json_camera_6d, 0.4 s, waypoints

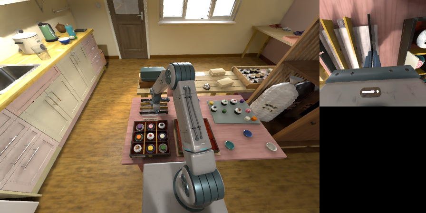R -25 42 941, 0 66 75, 3 75 -66, 3. Base. Camera 1570, 0 -66 -75
{"arm": {"position": [-0.025, 0.042, 0.941], "rotation": [0.999, -0.025, 0.024, 0.035, 0.748, -0.663], "gripper": 0.003}, "base": [0.000, 0.000, 0.000]}

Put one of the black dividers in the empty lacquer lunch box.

{"arm": {"position": [-0.016, 0.008, 0.895], "rotation": [0.999, -0.024, 0.024, 0.034, 0.748, -0.663], "gripper": 0.000}, "base": [0.000, 0.000, 0.000]}
